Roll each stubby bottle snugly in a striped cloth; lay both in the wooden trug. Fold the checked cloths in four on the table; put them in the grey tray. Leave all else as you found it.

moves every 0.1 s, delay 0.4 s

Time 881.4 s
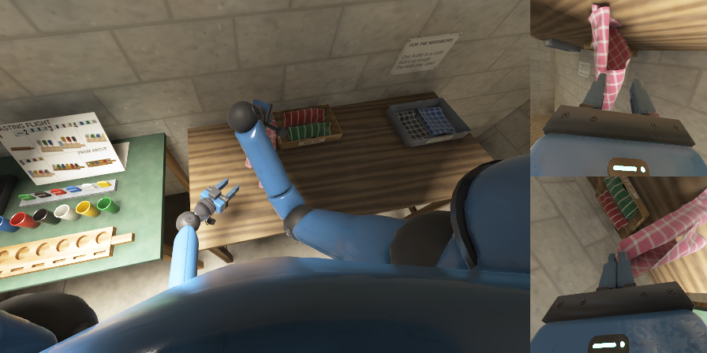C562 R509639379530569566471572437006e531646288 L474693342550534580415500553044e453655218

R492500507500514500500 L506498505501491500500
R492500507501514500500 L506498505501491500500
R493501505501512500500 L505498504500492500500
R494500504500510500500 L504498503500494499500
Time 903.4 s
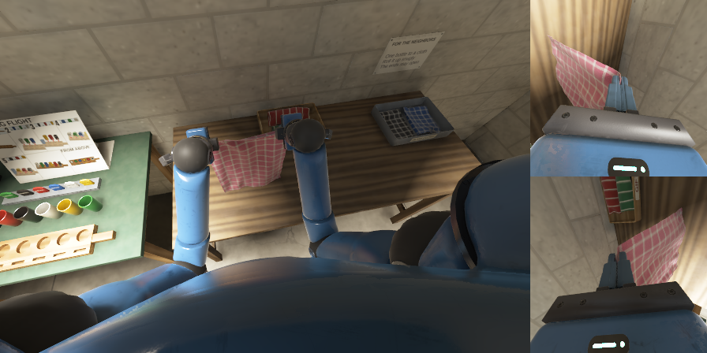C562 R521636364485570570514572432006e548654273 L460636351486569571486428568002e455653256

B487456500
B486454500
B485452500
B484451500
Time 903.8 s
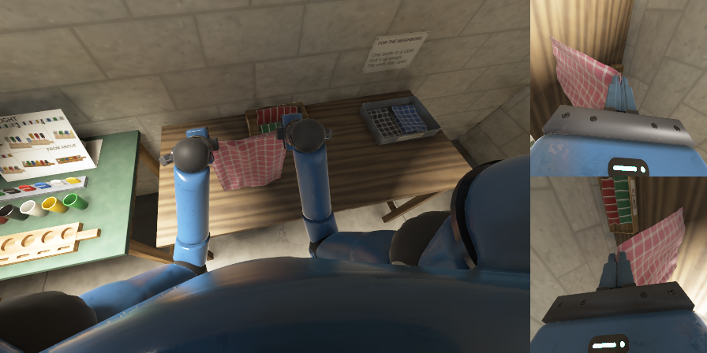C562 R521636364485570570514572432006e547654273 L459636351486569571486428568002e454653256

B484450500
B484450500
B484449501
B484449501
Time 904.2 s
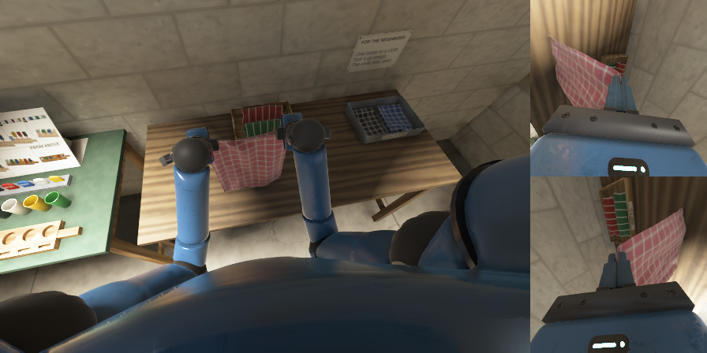C562 R521636364485570570514572432006e547654273 L460636351486569571486428568002e454653256

B484448500
B484448500
B484448500
B484449500
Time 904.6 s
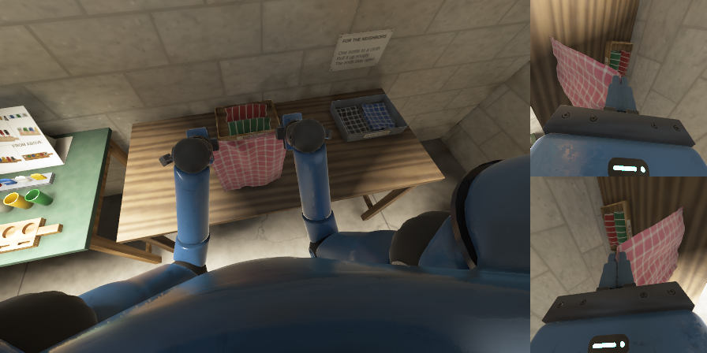C562 R521636364485570570514572432006e546654273 L459636351486569571486428568002e453653256

B484449500
B484450501
B484451501
B485453500
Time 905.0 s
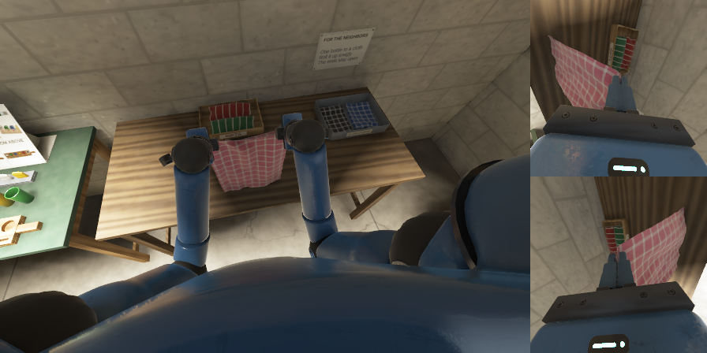C562 R521636364485570570514572432006e546654273 L459636351486569571486428568002e453653256

B486454500
B486456500
B486457500
B487459500
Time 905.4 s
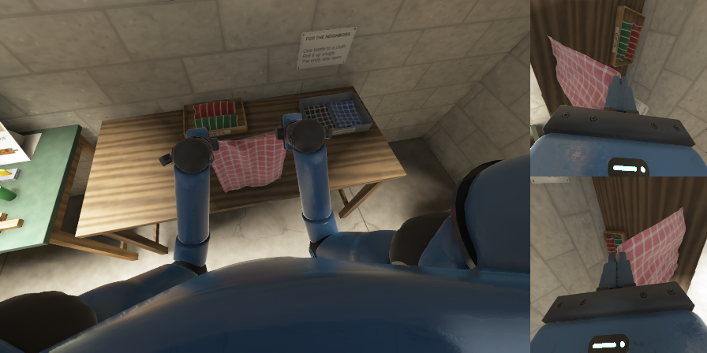C562 R521636364485570570514572432006e547654273 L459636351486569571486428568002e453653256

B488461500
B489464500
B490466500
B490469500
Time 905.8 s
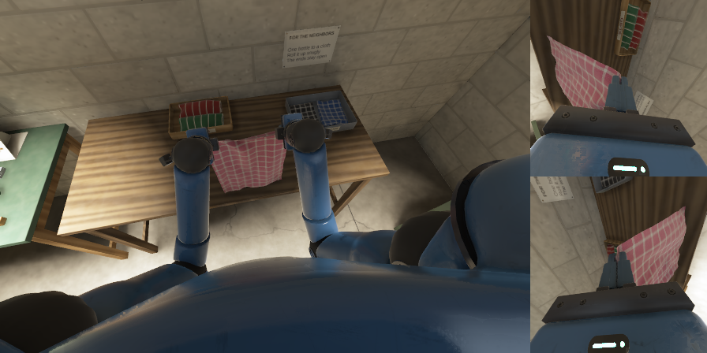C562 R521636364485570570514572432006e547654273 L459636351486569571486428568002e454653256

B491472500
B492474500
B493477500
B493480501
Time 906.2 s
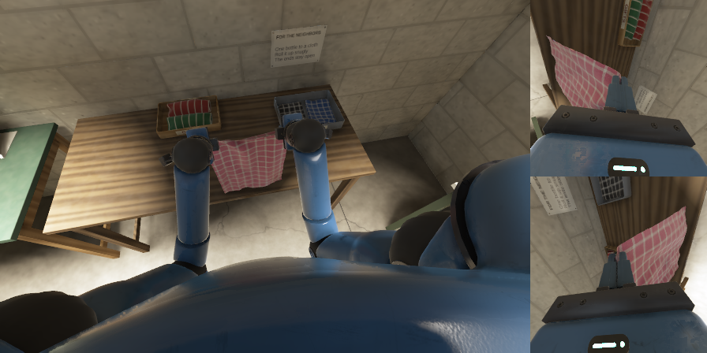C562 R521636364485570570514572432006e547654273 L459636351486569571486428568002e454653256

B494483500
B496486500
B497490500
B498493500
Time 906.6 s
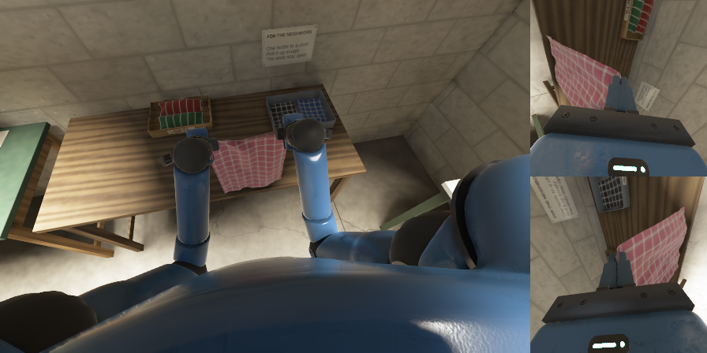C562 R521636364485570570514572432006e548654273 L459636351486569571486428568002e455653256

hold
hold
hold
hold
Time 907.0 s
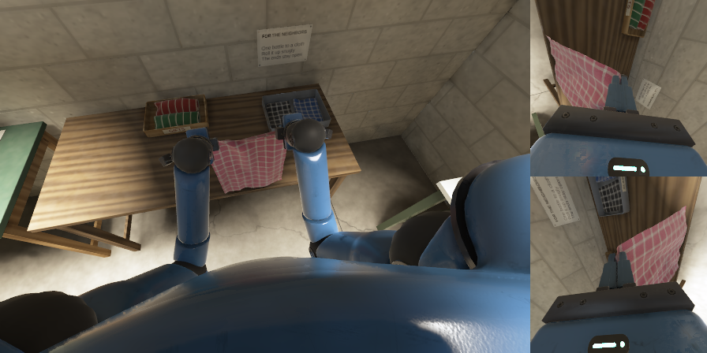C562 R521636364485570570514572432006e548654273 L459636351486569571486428568002e455653256

hold
hold
hold
hold
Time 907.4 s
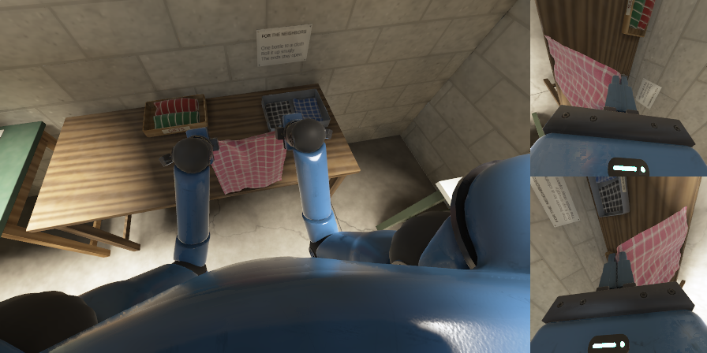C562 R521636364485570570514572432006e550654273 L459636351486569571486428568002e457653256

hold
hold
hold
hold
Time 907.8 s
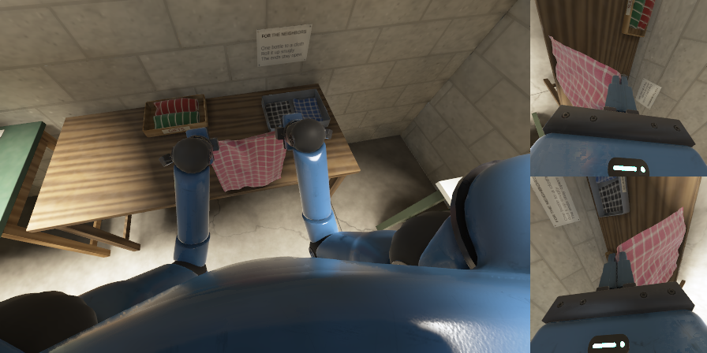C562 R521636364485570570514572432006e549654273 L459636351486569571486428568002e456653256

hold
hold
hold
hold
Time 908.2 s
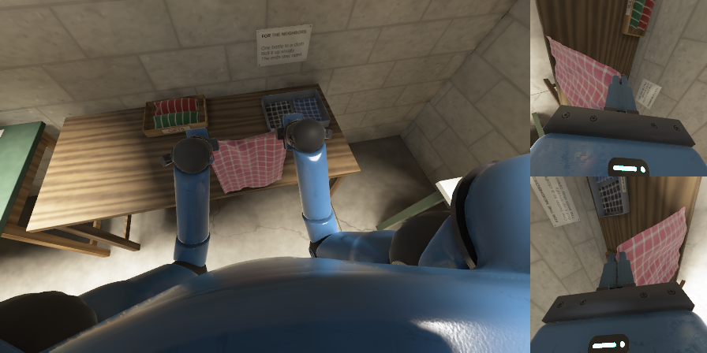C562 R521636364485570570514572432006e550654273 L459636351486569571486428568002e456653256

hold
hold
hold
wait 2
R501500498 L501500498
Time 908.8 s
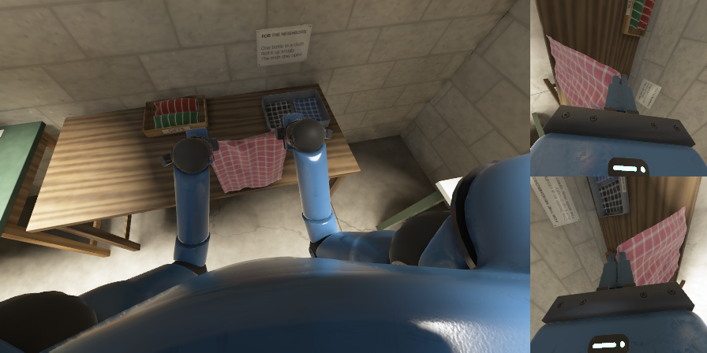C562 R521636364485570570514572432006e550654273 L459636351486569571486428568002e456653256

R501500495 L501500495
R502500492 L502500492
R504500488501500500500 L503500488
R505500485 L504501485
R505501483 L505501483
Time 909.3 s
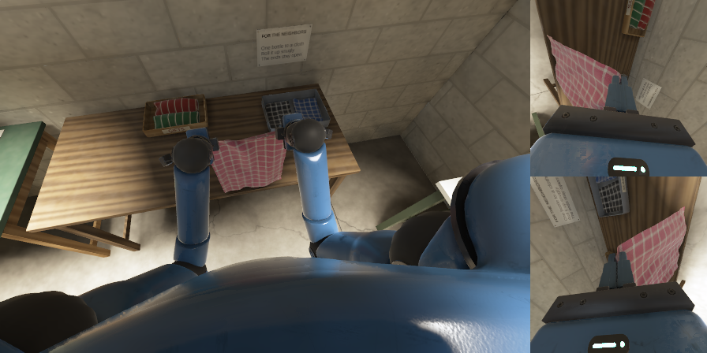C562 R521636363485570570514572432006e550654272 L460636351486569571486428568002e456653255

R505501483 L504501483501500500500
R505502484501500500500 L504503484
R504507487 L504507487
R503511490500500499500 L502511490
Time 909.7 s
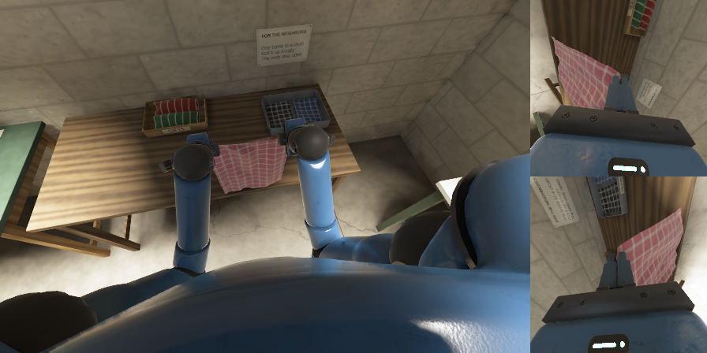C562 R523636359485569571514572432006e551655268 L461636346486569571486428568002e456654251

R502517494499500499500 L501517494499500500500
R501522497 L501522498
R501525499499500500500 L500525500499500500500
R501526500499500500500 L500526500498500500500
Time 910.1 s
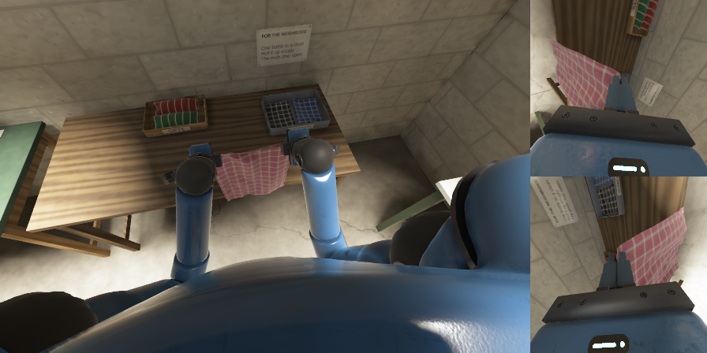C562 R525638352485568571514573433006e554656260 L463638339486568572486427567002e455656244

R500527500498500500500 L500526500
R500526500 L500526500499500500500
R500526501499500499500 L500527500
R500525501499500499500 L500525501499500500500
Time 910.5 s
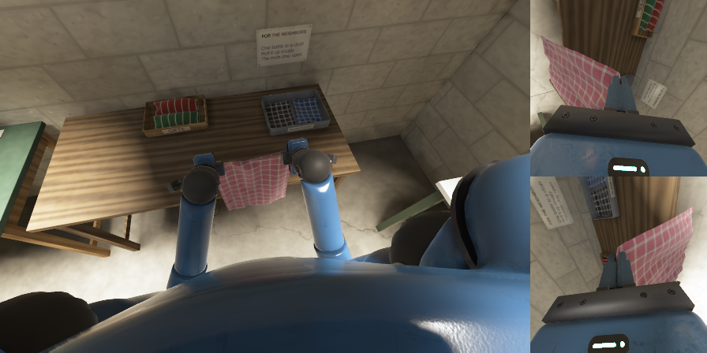C562 R525647350486569571514572432006e558657251 L463647337486569570486428568002e453656236

R499522504499500500500 L499521504498500499500
R498517509499500500500 L498517508
R497511514499500500500 L497512514
R496507518499500500500 L496507518499500500500
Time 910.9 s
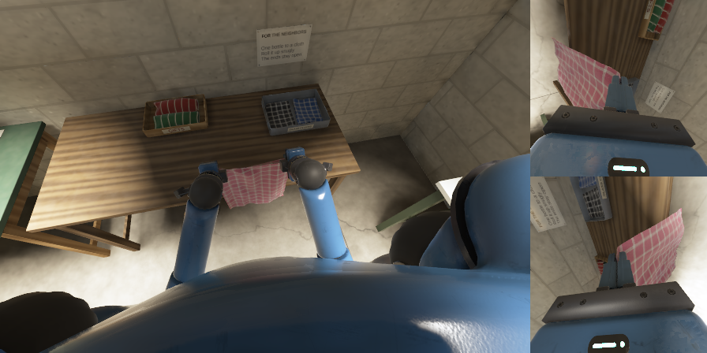C562 R525659350486571569515570430006e560656245 L463659338486571569486429569002e451657230

R496504520498500500500 L496504520
R496502521 L496502521499500500500
R496501521499500499500 L496501521499500500500
R496501521 L496501521499500500500
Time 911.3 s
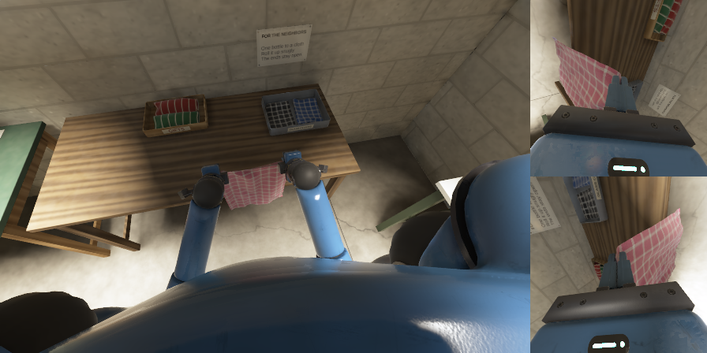C562 R525667354486572568514569429006e560656246 L462667342486572568485431570002e451657231

R496502521499500500500 L496502521499500500500
R496503520 L496503521
R496505520499500500500 L496504520499500500500
R496506520 L496506520
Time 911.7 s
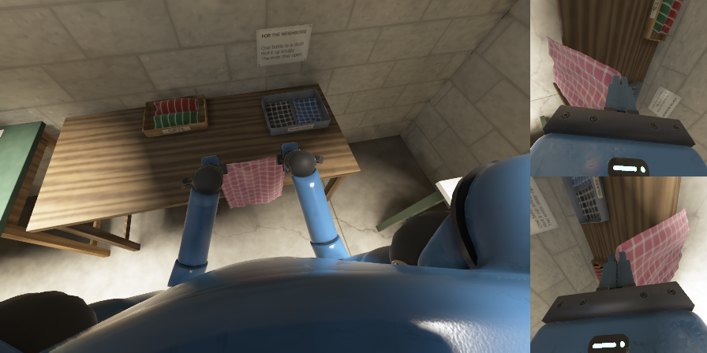C562 R523669363487574566515568428006e556657255 L460669351486573567485432572002e453656239

R496507520499500500500 L496508519499500500500
R496509519 L496508519
R496509519499500499500 L496508519499501499500
R496509519 L496509519
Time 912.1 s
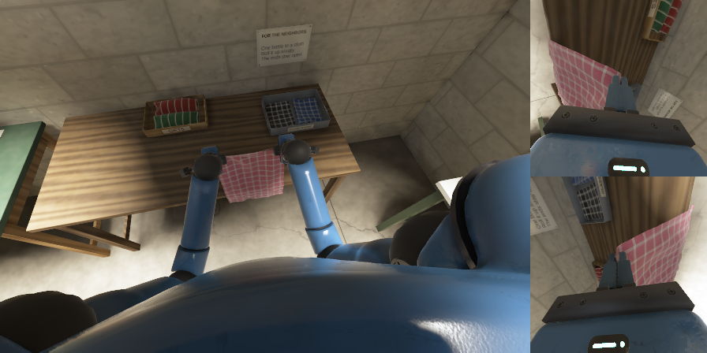C562 R521670373487575565515567427006e553656264 L458670360486574565485433573002e454655248

R496508519 L496509519499500500500
R496509518499500500500 L496509519
R496509519 L496509519499500500500
R497509519499500500500 L497509519
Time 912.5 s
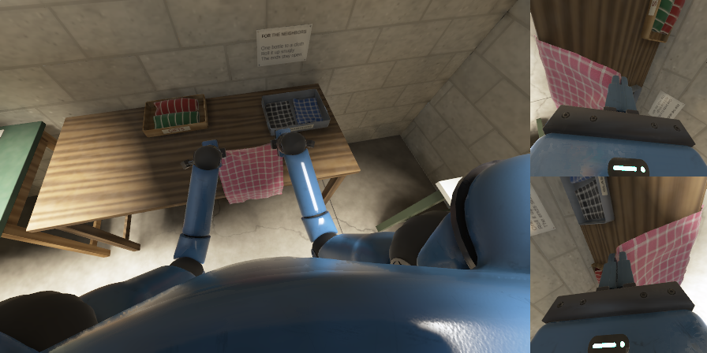C562 R519674382487576564515565426006e551654272 L456674369487576564485434574002e454654255

R497509518 L496509518499500500500
R496510518499500500500 L496510518
R496510519 L496510518499500499500
R497510519499500500500 L496510519
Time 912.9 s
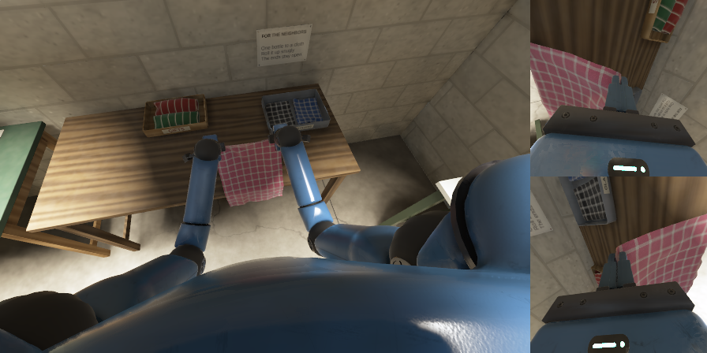C562 R517679390487577563515564425006e549652280 L455679378487577563485436575002e454651263

R497510518 L496510519499500500500
R496509518499500499500 L497510518
R496509518 L497509517499500500500
R496509517499500500500 L496509517
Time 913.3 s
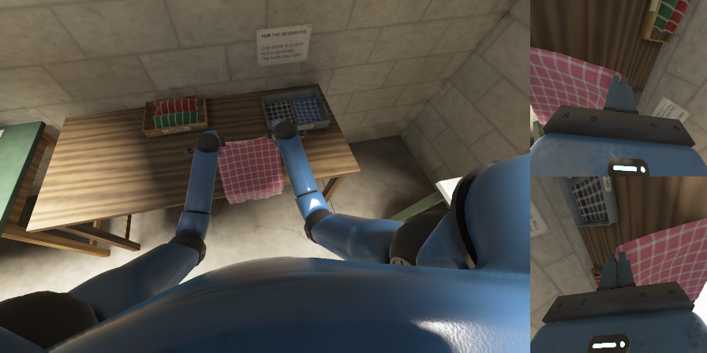C562 R515683399487577562515563424006e546650287 L453683386487578562484437576002e454648271

R497509516 L496508516
R497508515 L497508515
R497508514 L498508514
R497508514 L498508514
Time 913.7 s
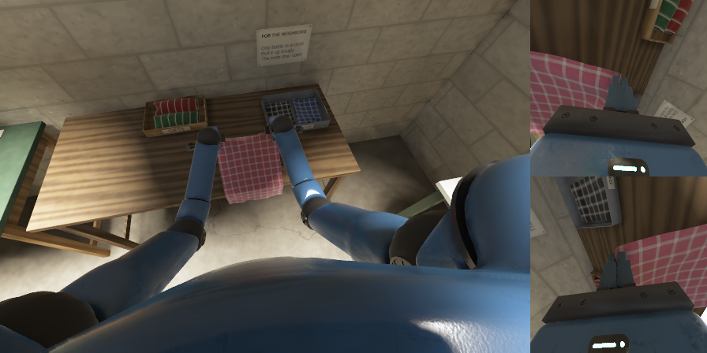C562 R514688407488579561516562423006e544645295 L451688395487579561484438577002e454644279

R497508515 L497508515
R497508515 L497508514
R498507513 L497507513
R498506511 L497506511
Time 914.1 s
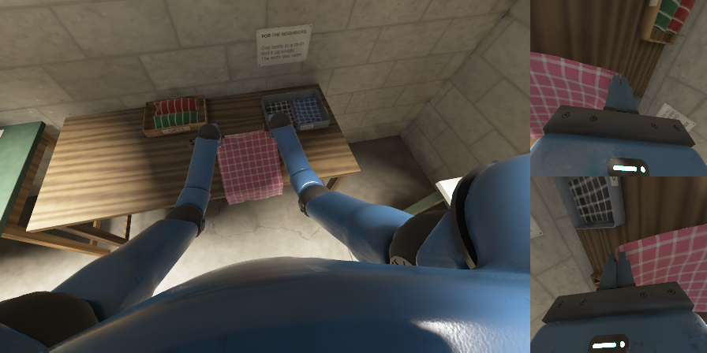C562 R512692414488579560516561422006e542641303 L450692402488579561484438577002e454639286

R498504507 L498504507
R499502504 L499502504
hold
L500499500
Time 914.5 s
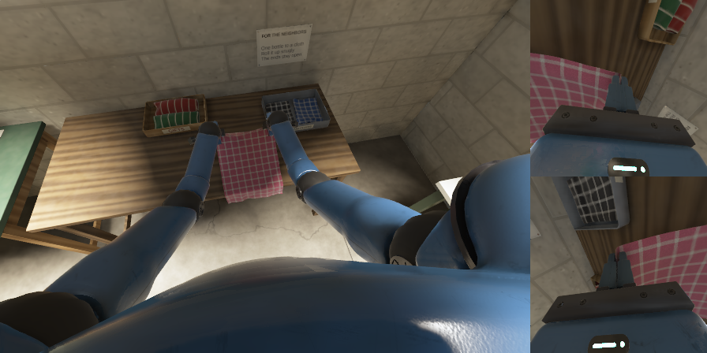C562 R511696421488579560516561423006e540635310 L448696408488579561484438577002e453632294

hold
hold
hold
hold
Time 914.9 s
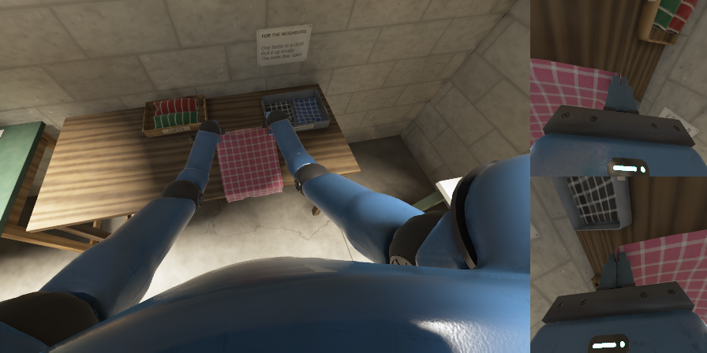C562 R510697423488579560516561423006e539632313 L448697411488579561484438577002e453628298

L501500500
R501500501
hold
hold
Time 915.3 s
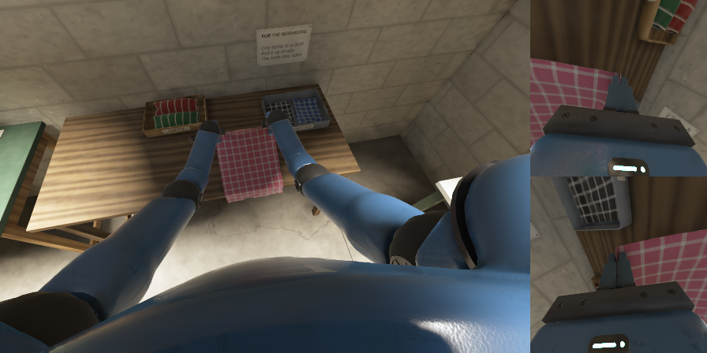C562 R510697423488579560516561423006e539632313 L448697411488579561484438577002e453628298

R500499499
hold
hold
hold
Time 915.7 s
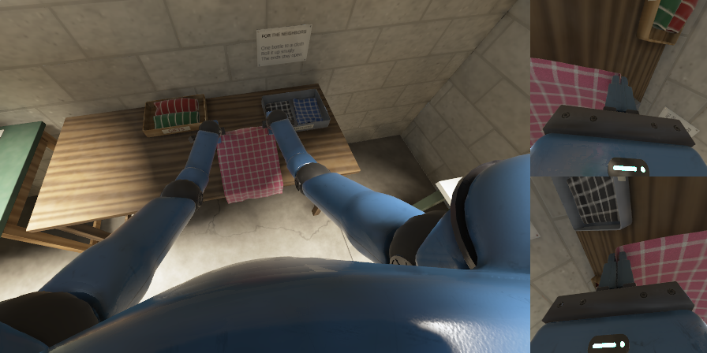C562 R511697424488579560516561423006e539632314 L448697411488579561484438577002e453628299

hold
hold
hold
hold
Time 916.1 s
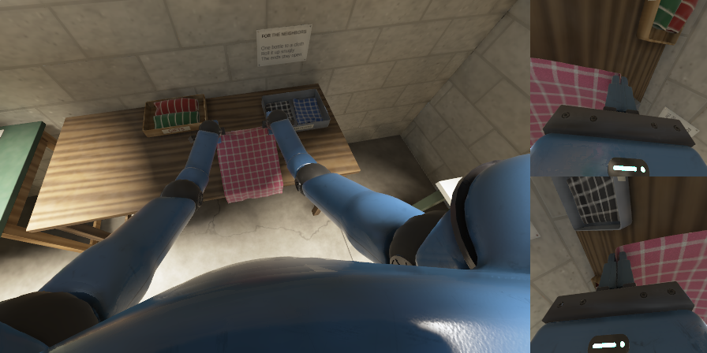C562 R511697423488579560516561423006e540632314 L448697411488579561484438577002e453628299

hold
hold
hold
B505500500
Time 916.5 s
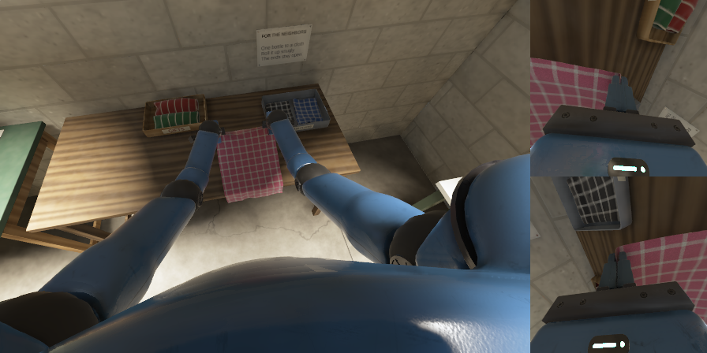C562 R511697423488579560516561423006e539632314 L448697411488579561484438577002e453628298

B511500500
B516500500
L499503503499500500500 B516500500
B512500500
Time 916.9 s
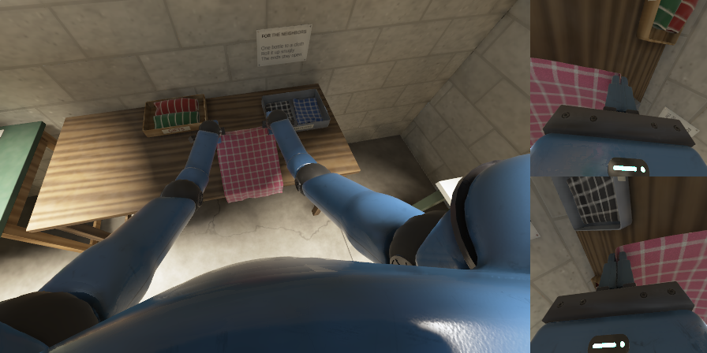C562 R511697424488579560516561423006e539632314 L448697411488579561484438577002e453628299

B505500500
hold
hold
B500500500
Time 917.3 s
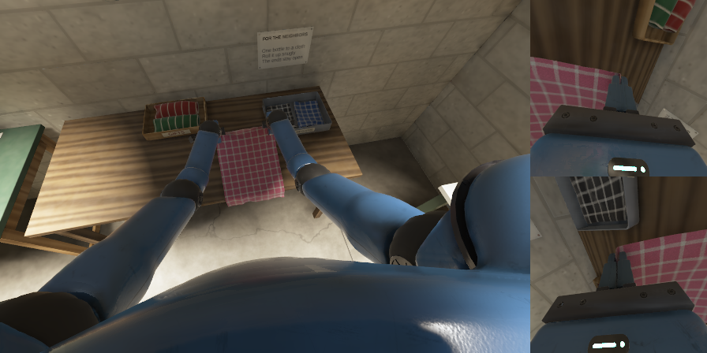C562 R511698423488579560516561423006e540632312 L448698410487579560484439577002e454628297

hold
hold
hold
hold
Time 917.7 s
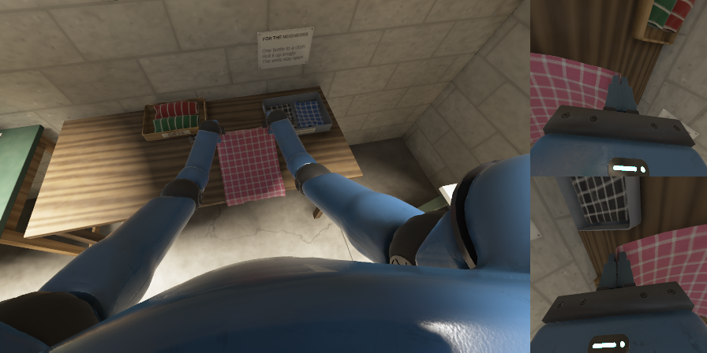C562 R511697424488579560516561423006e539632314 L448697411487579560484438577002e453628300

hold
hold
hold
hold
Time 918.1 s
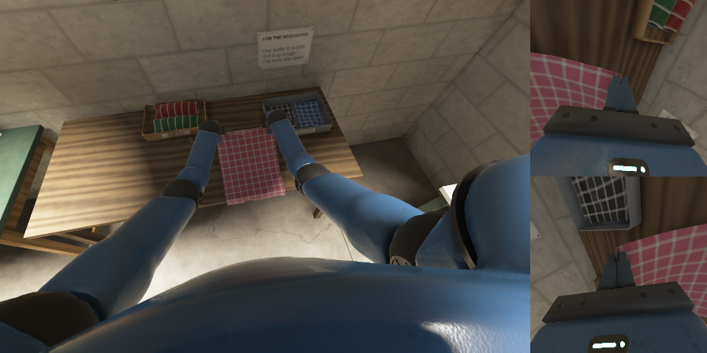C562 R511698423488579560516561422006e540632312 L448698410487579560484439577002e453628298

hold
hold
hold
hold
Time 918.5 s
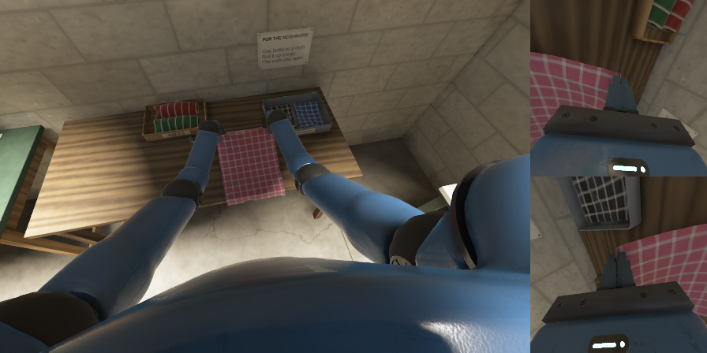C562 R511697424488579560516561423006e539632314 L448697411487579560484438577002e453628300

hold
hold
hold
hold
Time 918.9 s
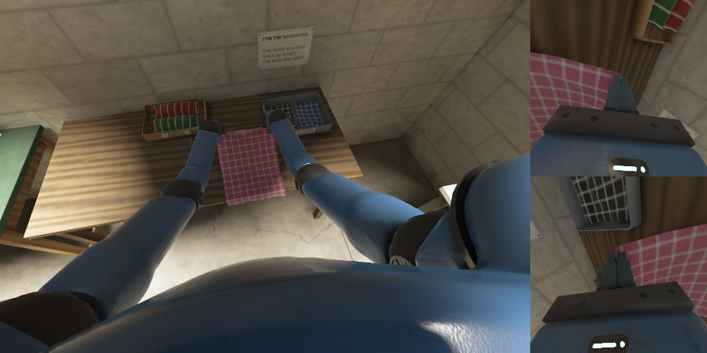C562 R511697423488579560516561423006e540632313 L448698411487579560484439577002e453628298

hold
R500499500 L500499500
R500498501 L500498501
R500497501501500500500 L500497501501500500500
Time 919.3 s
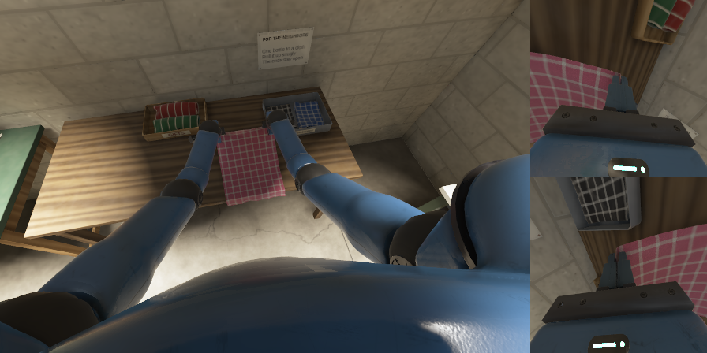C562 R511697424488579560516561423006e539632314 L448697411487579560484438577002e453628299

R499496502 L500495502
R499496502501500500500 L500496502501500500500
R499496503502500501500 L500495503
R500497502 L499497502501500500500
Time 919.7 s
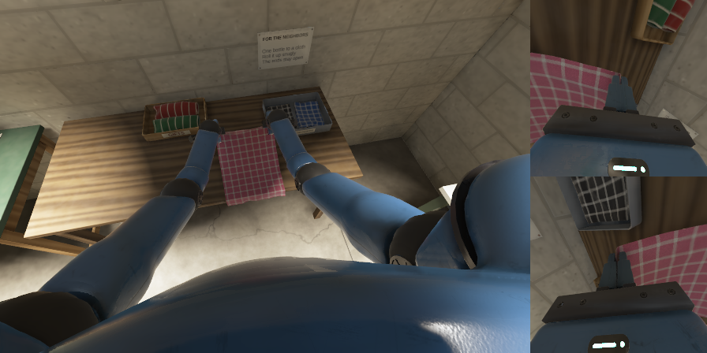C562 R511697424488579560516561423006e539632314 L448697411487579560484438577002e453627299

hold
R500499500 L500499499
hold
hold
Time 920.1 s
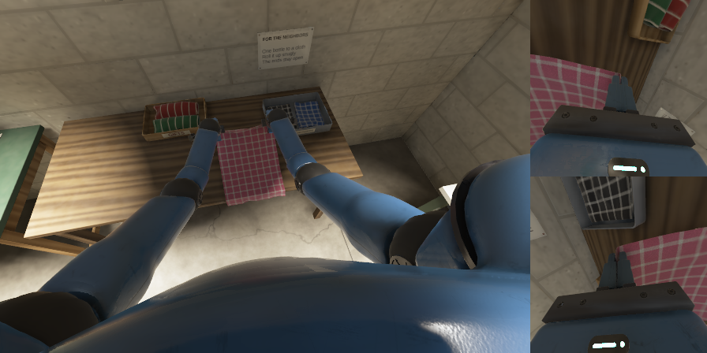C562 R510695425487577562515563424006e539632314 L448695412487578562484437576002e453627299

hold
hold
R500500497 L500500498
R501501494 L501501495
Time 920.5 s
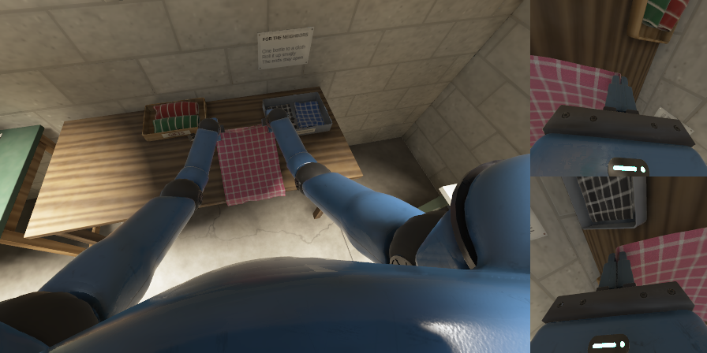C562 R510695425487577562515563424006e539631314 L448695412487577562484437576002e453628299

R502503490 L502503490
R503504487501500500500 L503504486501500501500
R504506482 L504506482
R504506480 L504507480501500500500
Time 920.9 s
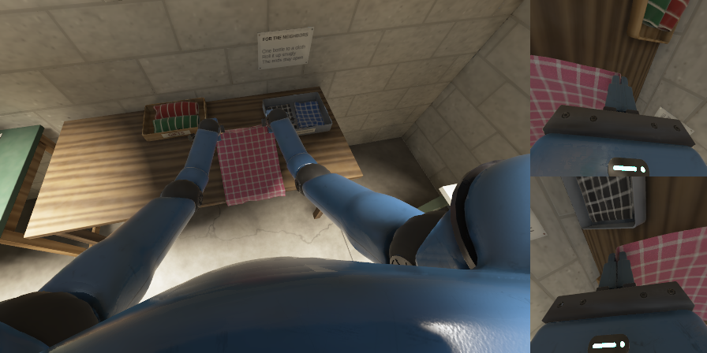C562 R510695424487578562515563424006e540632313 L448695412487578562484437576002e453628298

R504507480501500500500 L504507480
R504507480 L504507481
R504507480 L504506480
R503505480501499500500 L504506480501500500500
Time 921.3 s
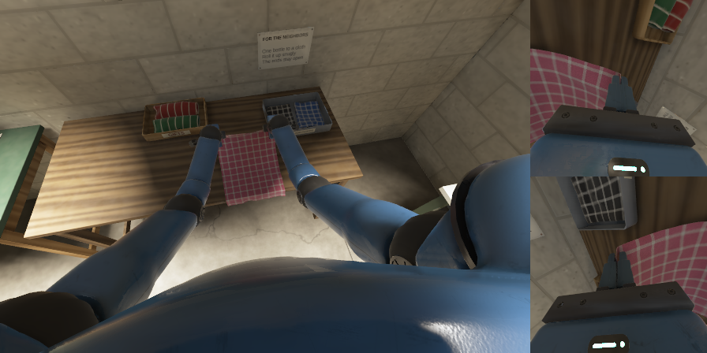C562 R512698418487577562515564424006e541638307 L449698405487577563485436575002e454635291

R504504479 L504504480
R504503479501500500500 L504502479501500500500
R504501479 L504501478501500501500
R504500479501500501500 L504501479501500501500
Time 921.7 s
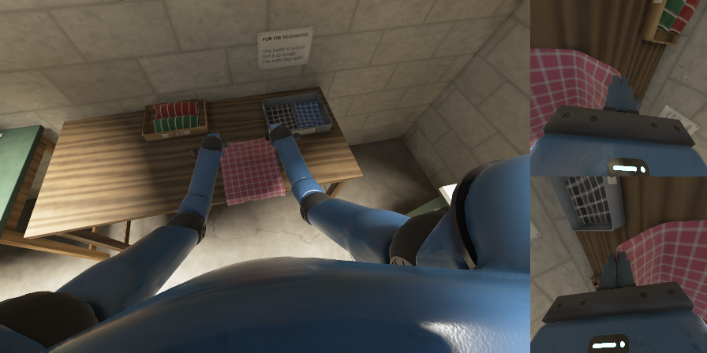C562 R514701409487576563515564425006e544644297 L451700396487576563485435575002e454642281

R505500479 L505500479501500500500
R505501480501500500500 L505501479501500500500
R504502480502500500500 L504502479501500500500
R504503479 L504502480501500500500
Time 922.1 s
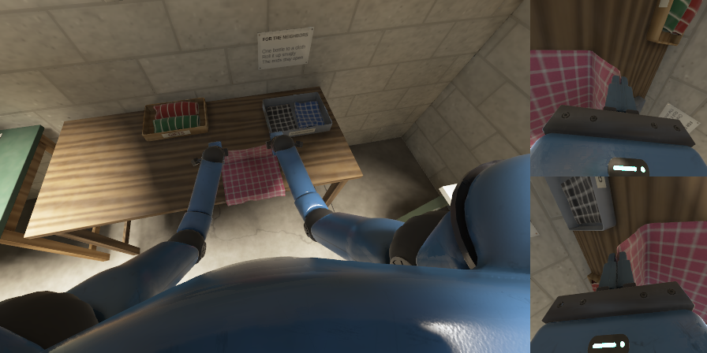C562 R515702400487575564515566426006e546649287 L453702387486575564485434574002e454648271

R504504479501500500500 L504504480501500500500
R504506480 L504506480501500500500
R504508481501500500500 L504507481501500501500
R503508481 L504508481501500501500
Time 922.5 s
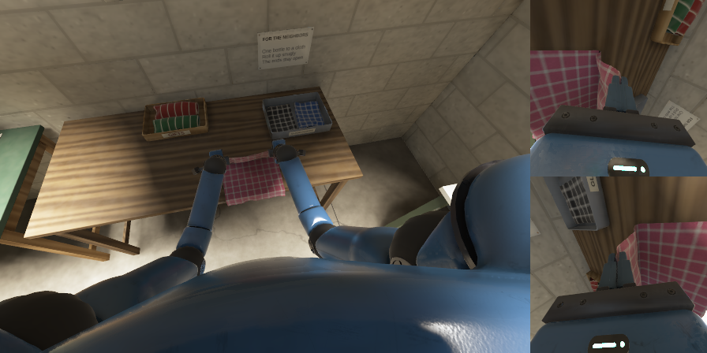C562 R517702390486574566515567428006e549653277 L455702378487574566485433573002e454652261

R503508481501500500500 L504509481501500500500
R504508481 L504509481501500500500
R504509481501500501500 L503508481501500500500
R504509481 L503509481501500500500
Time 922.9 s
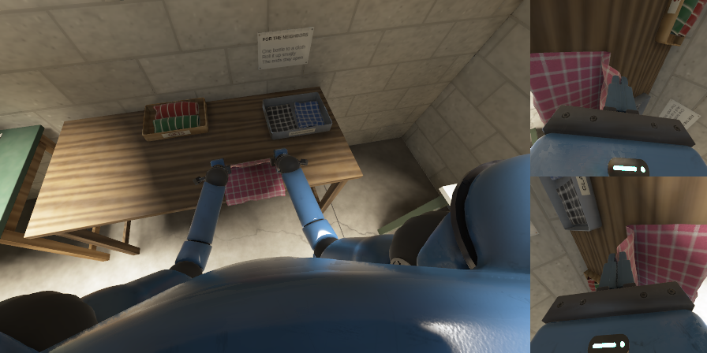C562 R519705382486573567515568428006e552655268 L457705369486573567485432572002e454654252

R504510482501500500500 L504511482501500500500
R503511483 L504511483
R503514483501500500500 L503513484
R503515484 L503514485501501500500
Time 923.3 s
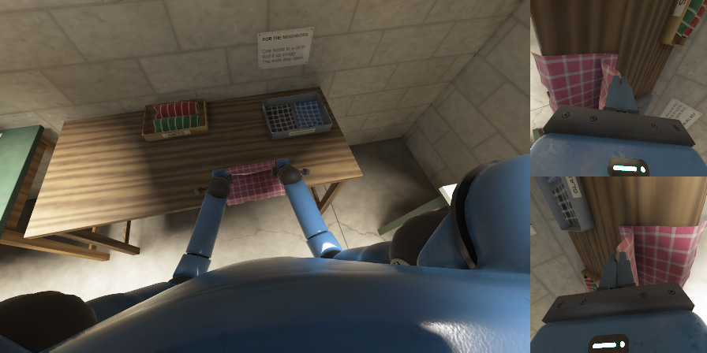C562 R521709373486572568514569429006e555656259 L458709360486572568485431571002e453656243

R503515485 L503515485
R503514485501500500500 L503515485501500500500
R503513487 L502513486
R502512489 L502511488
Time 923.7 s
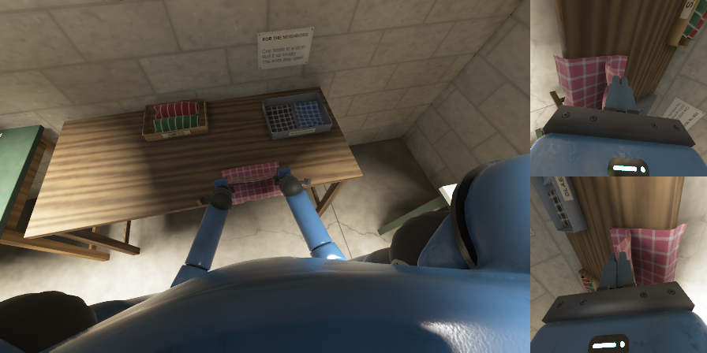C562 R522715365486571569514570430006e557657252 L460714353486571569486430570002e452656237

R501507493 L502508493
R501505495 L501505495
hold
hold
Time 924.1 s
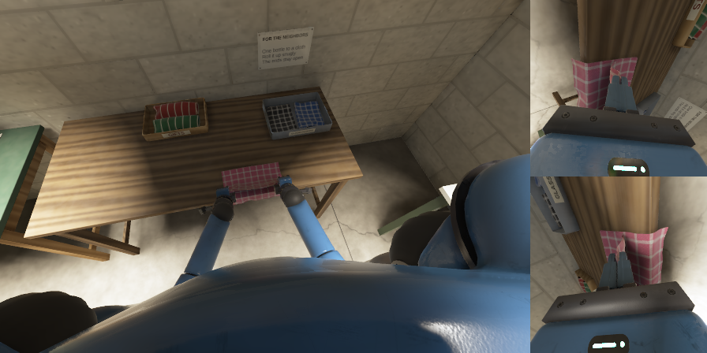C562 R524721359486570570514571431006e559656247 L461721347486570570486429569002e451657232

L500500500
hold
hold
R501501499 L500501499
